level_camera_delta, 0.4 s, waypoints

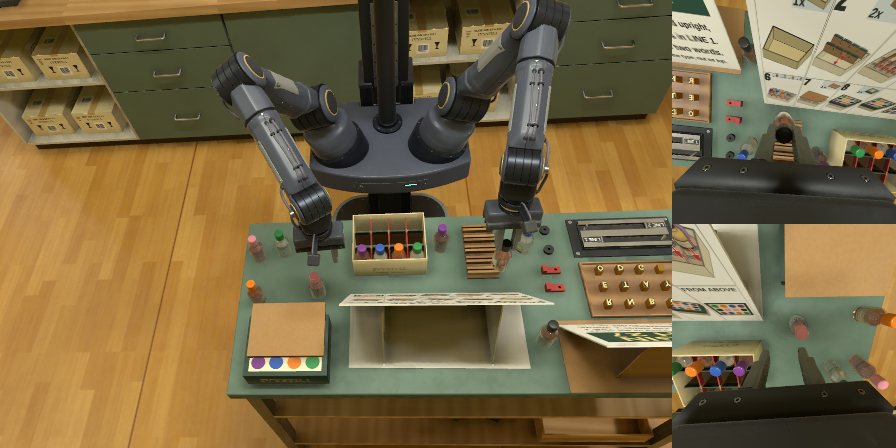R -139 1103 640, 0 100 0, -100 0 -5, 40. L 274 1051 622, -1 98 -18, -100 -1 0, 22. Base. Camera 1255, -8 83 55, 99 10 0

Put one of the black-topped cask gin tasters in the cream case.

R469519481500506500500 L366497581500521500478
